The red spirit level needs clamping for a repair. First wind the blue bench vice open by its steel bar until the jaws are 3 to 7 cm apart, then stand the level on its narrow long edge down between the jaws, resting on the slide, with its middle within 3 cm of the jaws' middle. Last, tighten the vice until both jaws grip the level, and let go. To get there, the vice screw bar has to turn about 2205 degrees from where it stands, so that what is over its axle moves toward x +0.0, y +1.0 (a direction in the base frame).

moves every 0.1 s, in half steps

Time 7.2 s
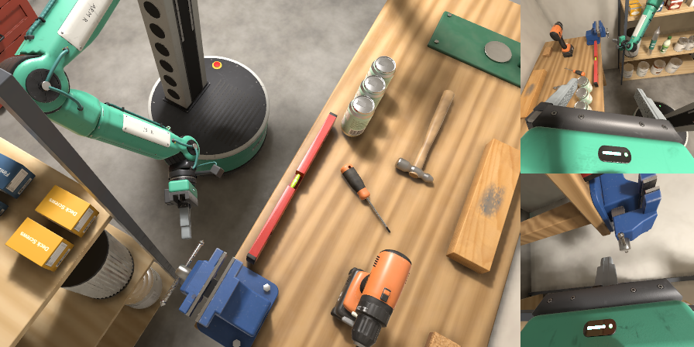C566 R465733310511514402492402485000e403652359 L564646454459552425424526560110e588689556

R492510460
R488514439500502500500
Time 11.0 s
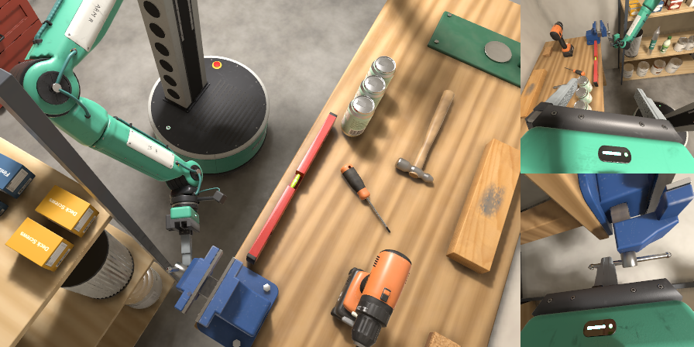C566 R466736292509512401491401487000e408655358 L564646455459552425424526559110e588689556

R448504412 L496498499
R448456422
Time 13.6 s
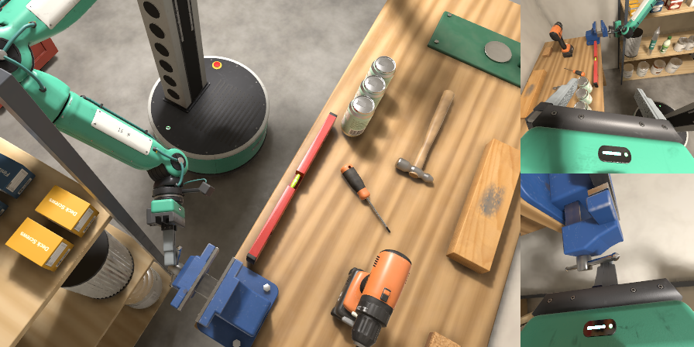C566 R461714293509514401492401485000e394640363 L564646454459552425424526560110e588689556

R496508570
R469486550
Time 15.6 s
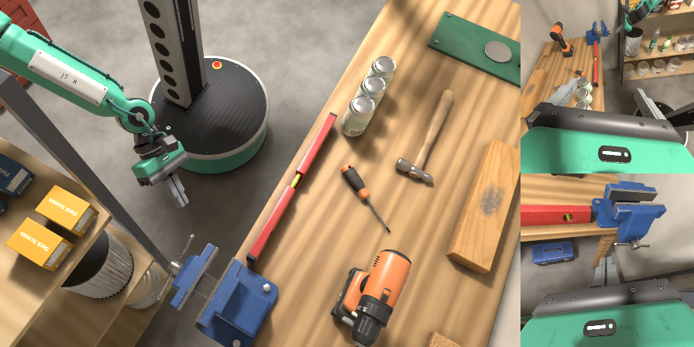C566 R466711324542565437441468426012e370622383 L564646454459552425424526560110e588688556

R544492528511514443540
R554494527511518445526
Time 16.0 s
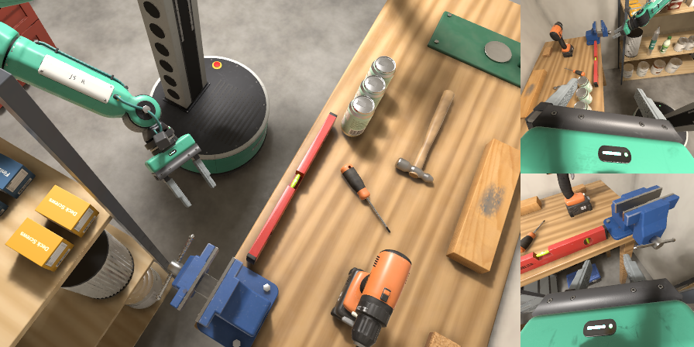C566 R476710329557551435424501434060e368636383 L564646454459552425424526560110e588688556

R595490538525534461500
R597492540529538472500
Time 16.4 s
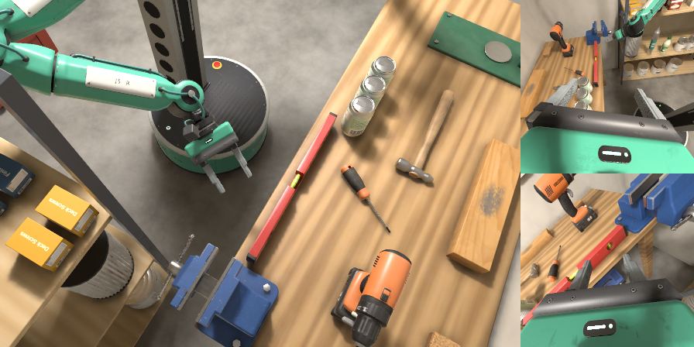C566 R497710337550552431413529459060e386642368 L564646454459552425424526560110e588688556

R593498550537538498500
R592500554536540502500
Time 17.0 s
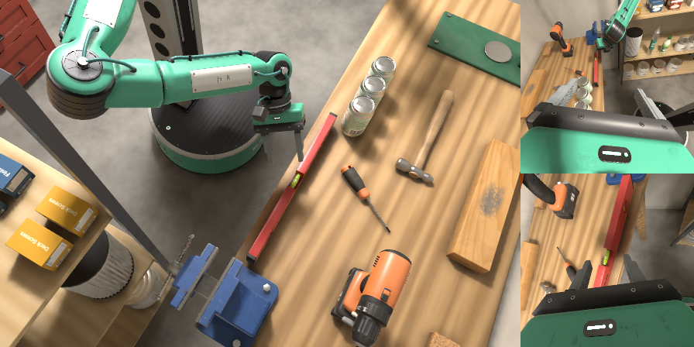C566 R525711354518578441405530511060e436636351 L564646454459552425424526560110e588688557

R579510572531540523500
R575512575528538527500
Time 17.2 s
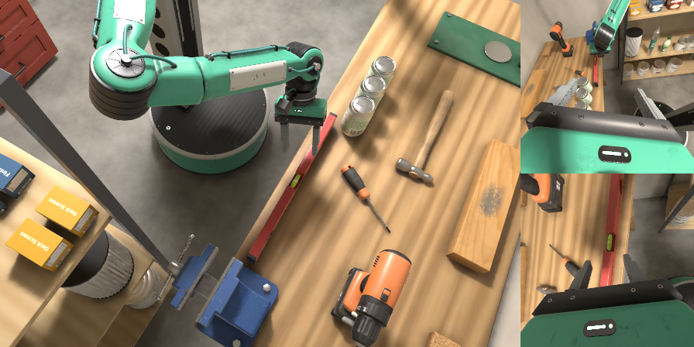C566 R533712361504585448406521528060e452636352 L564647454459552425424526560110e588689556

R567510572524534526500e645498530
R551508559519526521500e612500531
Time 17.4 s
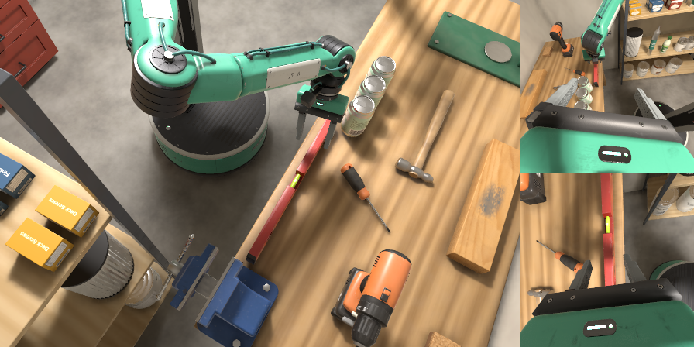C566 R541714369489589456409509541060e468636354 L564646454459552425424526560110e588689556

R530504539512516514500e567504521
R509500518e527510509
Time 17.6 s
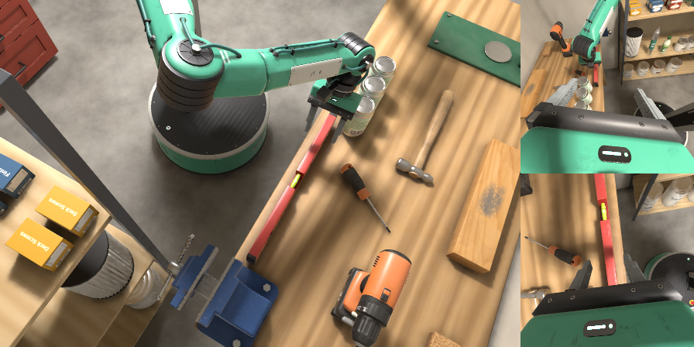C566 R545714373481590462412501547060e475636357 L564646454459552425424526560110e588689555

Re510504504
hold
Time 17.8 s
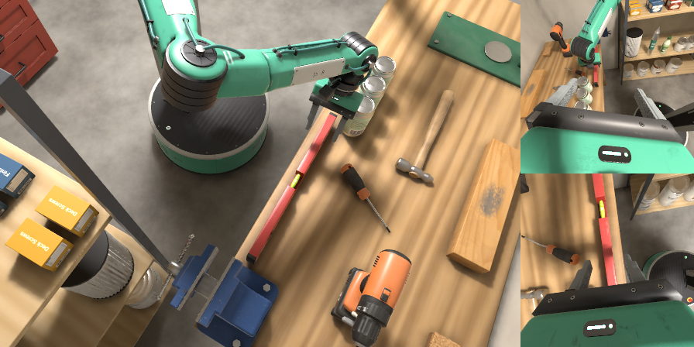C566 R545714374480590462412500547060e476636357 L564646454459552425424526560110e588688556

R500500502500500500500
hold
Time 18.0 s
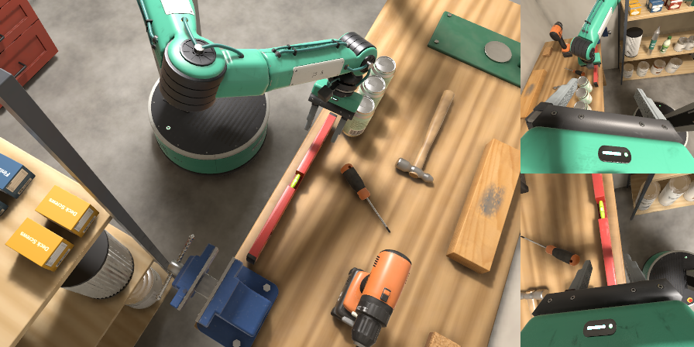C566 R545714374480591462412500547060e476636357 L564646454459552425424526560110e588689556

R500498502
hold
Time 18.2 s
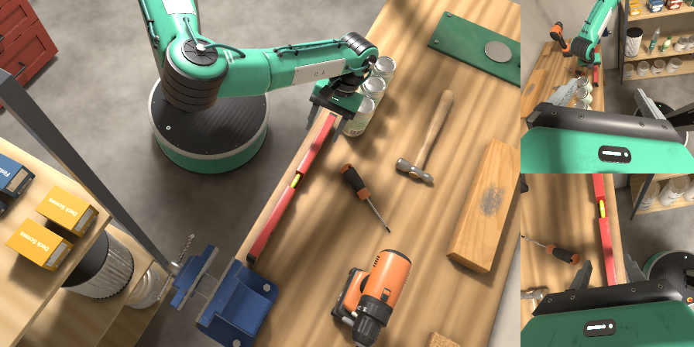C566 R545714374480590462412500547060e476636357 L564646454459552425424526560110e588689556

hold
R496496499
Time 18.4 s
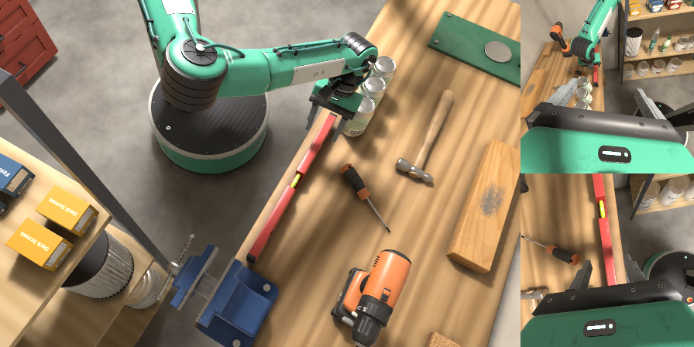C566 R545714374480591462412500547060e476636357 L564646454459552425424526560110e588689556

hold
R498498500
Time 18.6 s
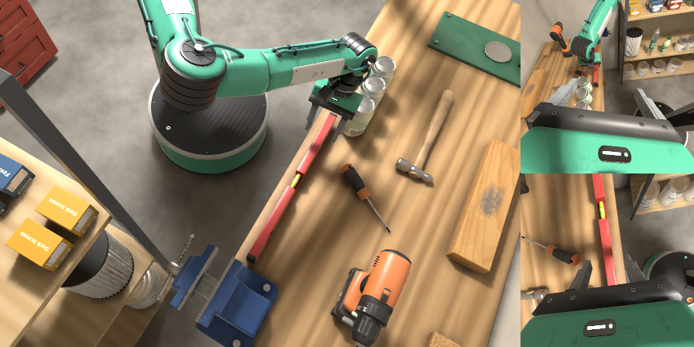C566 R545714373480591462412500547060e476636357 L564646454459552425424526560110e588689556

hold
hold
R492528489
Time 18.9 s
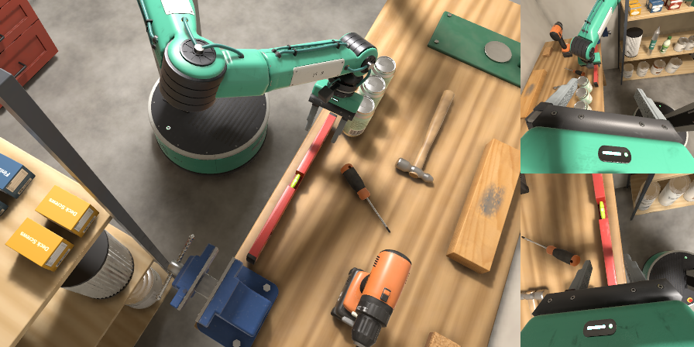C566 R545714373480591462412500547060e476636357 L564646454459552425424526560110e588689556

R486558475500502500500
R481574468
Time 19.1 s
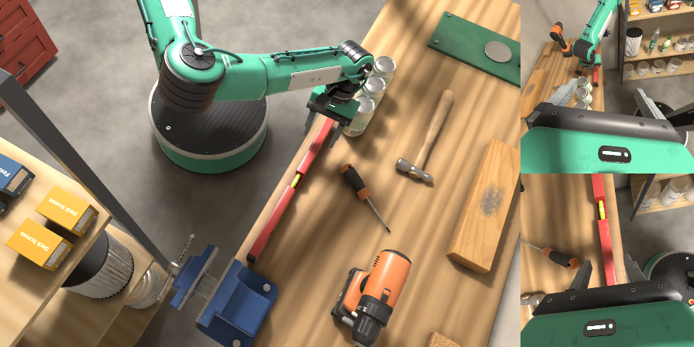C566 R544720371480590463412500548060e475639357 L564646454459552425424526560110e588689556

R483570469
R486558475
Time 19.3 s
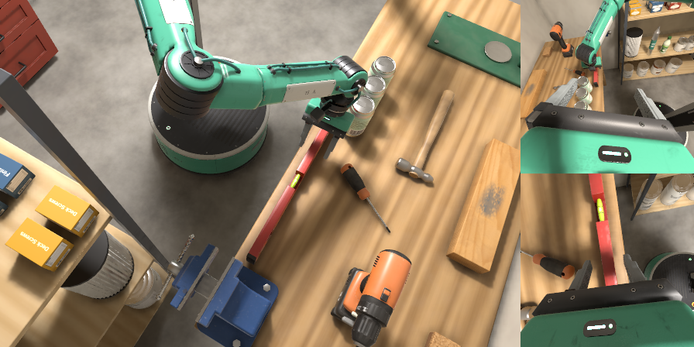C566 R542728367479590463412500548060e474643356 L564646454459552425424526560110e588689556

R488540484500502498500
R493518493
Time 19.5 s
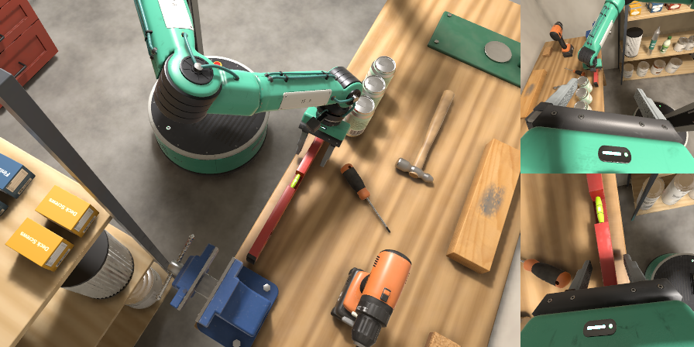C566 R541733365480591463413500549060e473645356 L564646454459552425424526560110e588689556

R496504499500500500500
hold
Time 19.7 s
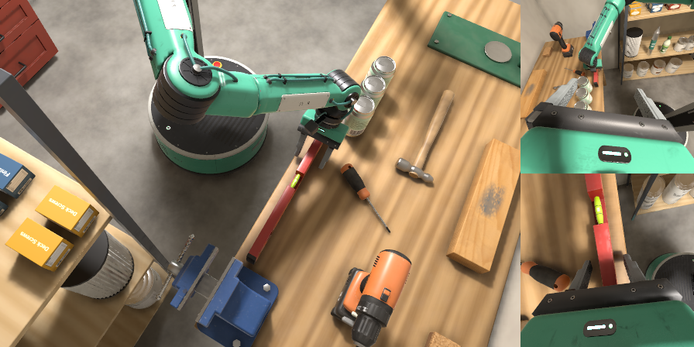C566 R541733364480591463413500549060e472645356 L564646454459552425424526560110e588689556

R499498504500500500460
R500498502500500500460
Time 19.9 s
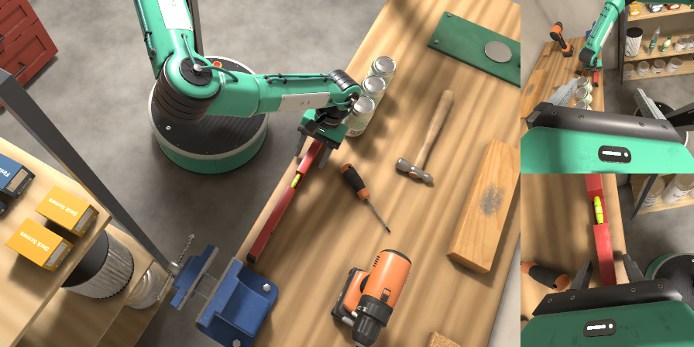C566 R541733365479591463413500549047e472645356 L564646454459552425424526560110e588689556

R500498502500500500460
R498498502500500500474
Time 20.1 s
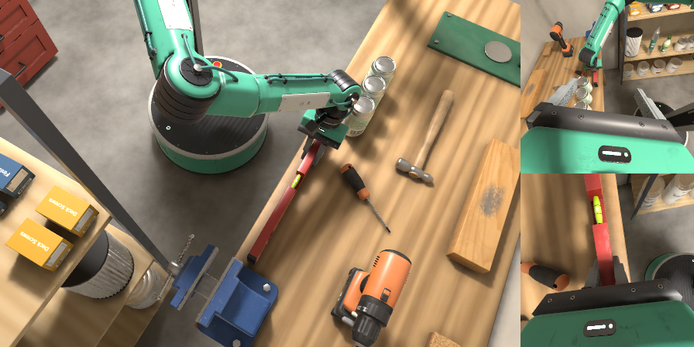C566 R541733365479591463413500549022e472645356 L564646454459552425424526560110e588689556

hold
hold
R500472502
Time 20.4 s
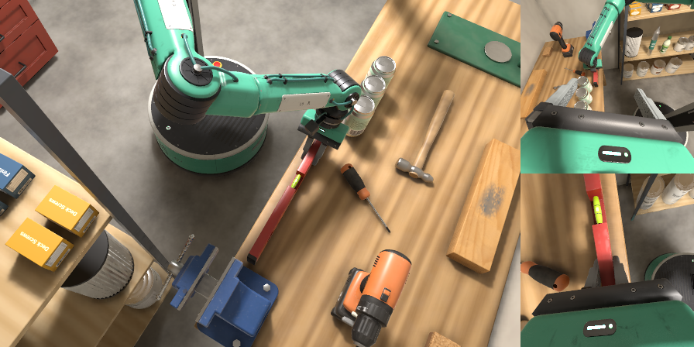C566 R541733365479591463413500549022e472645356 L564646454459552425424526560110e588689556

R500442502e496472497
R498408502e491454494
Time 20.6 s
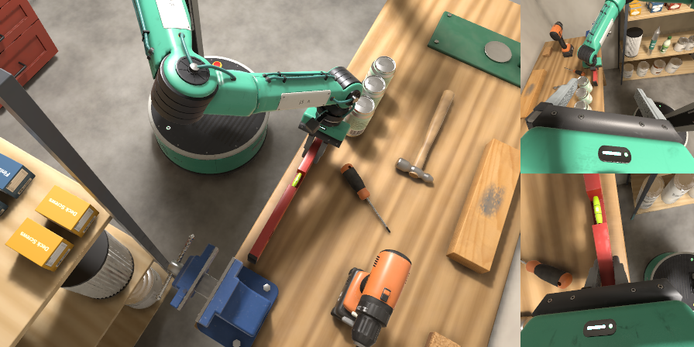C566 R541729365480591464413500549022e471643355 L564646454459552425424526560110e588689556

R497390504
R499382504496500501500
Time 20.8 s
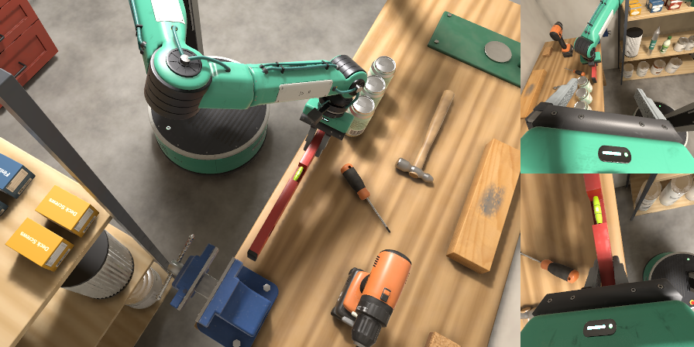C566 R540718365480591464413500549022e469638355 L564646454459552425424526560110e588689556

R498384500 L499498504
R489388490
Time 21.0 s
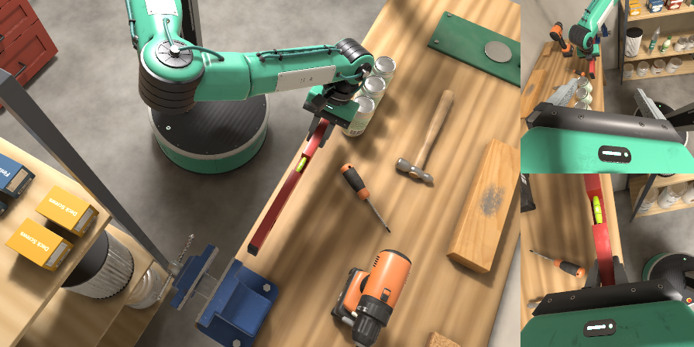C566 R540706365480591464413501549022e467633354 L564646454459552425424526560110e588689556

R478396474e466460494
R461414453e447468491
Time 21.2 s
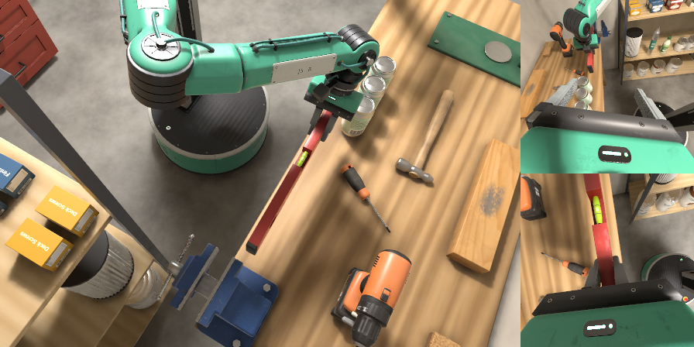C566 R539696362480591464413500549022e463629354 L564646454459552425424526560110e588689556

R446438436e437478492
R436466422e428492492
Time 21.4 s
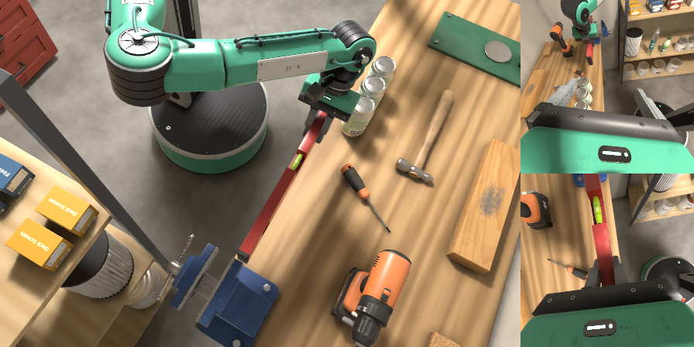C566 R533690356480591464412500548022e455627353 L564646454459552425424526560110e588689556

R433482416
R433496416
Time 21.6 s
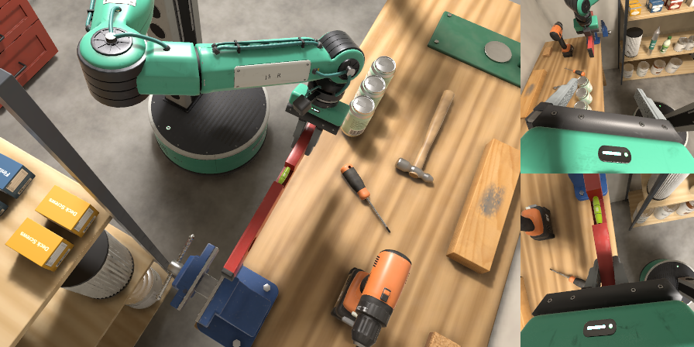C566 R526688347481591464412500548022e446627352 L564646454459552425424526560110e588689556

R432498418
R432498418
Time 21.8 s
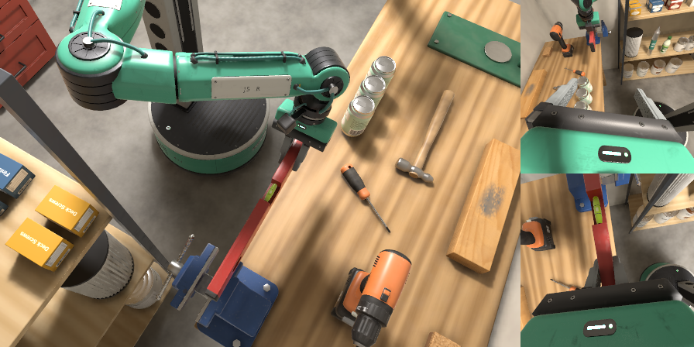C566 R520689338481591464412500548022e438629351 L564646454459552425424526560110e588689556

R431498418496500501500
R431498416e444506505
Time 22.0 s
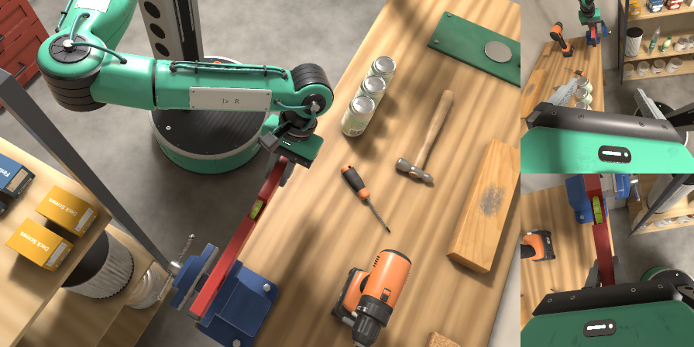C566 R513689329481591464412500548022e431631352 L564646454459552425424526560110e588689556

R431498416
R432500418
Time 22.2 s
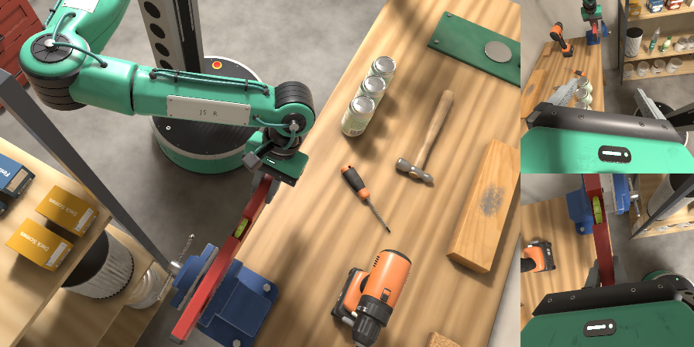C566 R506689320481591464412501548022e424631353 L564646454459552425424526560110e588688556

R436508422
R458520448
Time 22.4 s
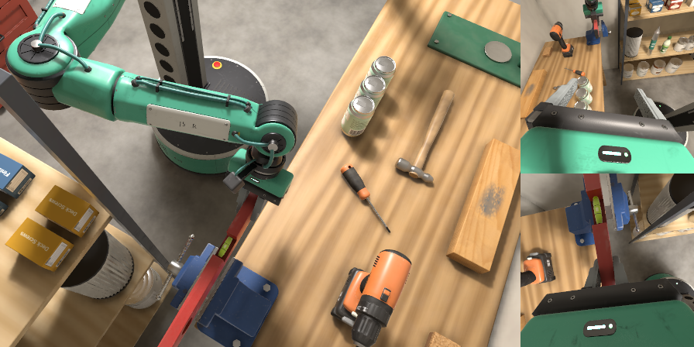C566 R499691311481591464412501548022e419633353 L564646454459552425424526560110e588689556

R478528476
R495520495
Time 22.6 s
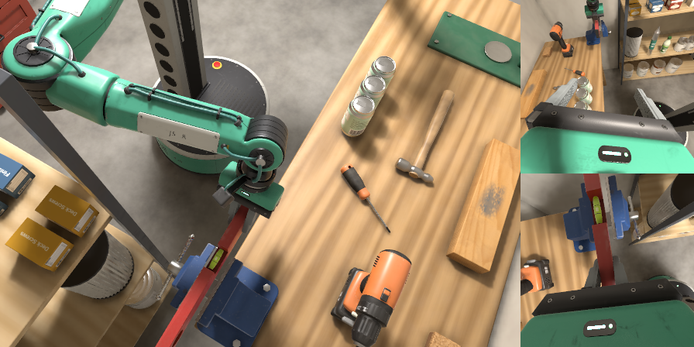C566 R496694308481591464412501548022e418634354 L564646454459552425424526560110e588689556

R500506502
R501498504
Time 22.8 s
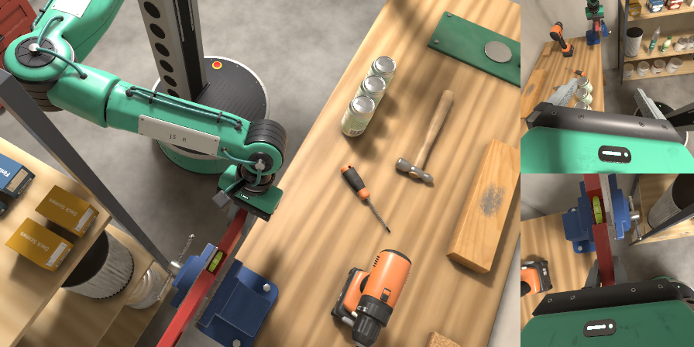C566 R496696307481591464412501548022e418634354 L564646454459552425424526560110e588689556

hold
R497494504495500503500
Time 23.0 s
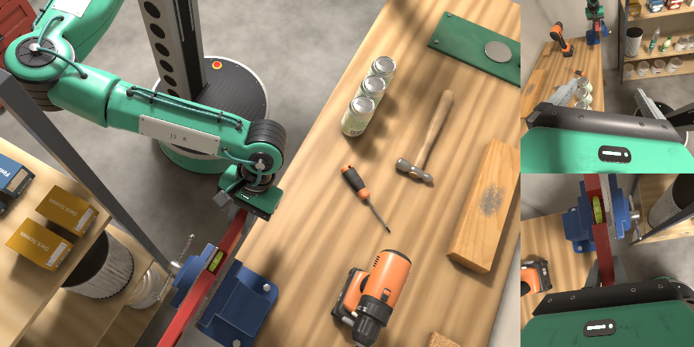C566 R496696307481591464412501548022e418634354 L564646454459552425424526560110e588689556

hold
hold
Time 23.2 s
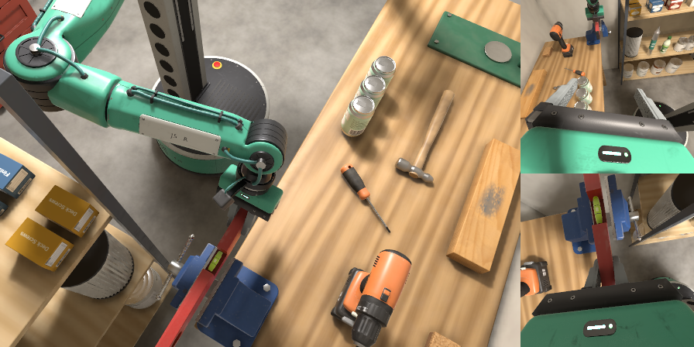C566 R496696307480591463412500548022e418634354 L564646454459552425424526560110e588689556

hold
R500494502
R498502502
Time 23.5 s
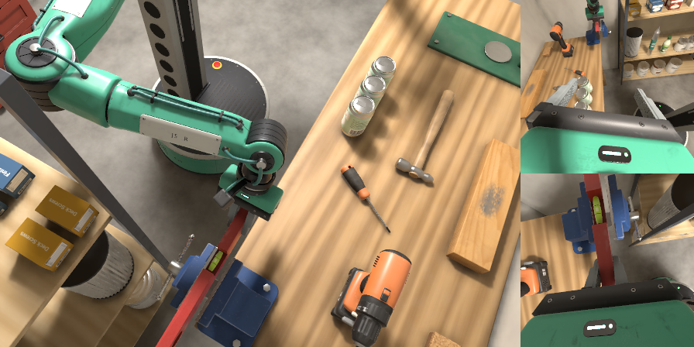C566 R496696307480591463412500548022e418634354 L564646454459552425424526560110e588689556

R494514499
R491528494
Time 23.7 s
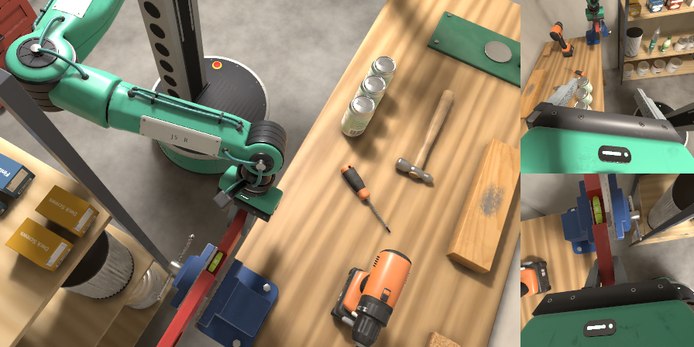C566 R495698307480591463412500548022e418635354 L564646454459552425424526560110e588689556

R490538488
R488544484
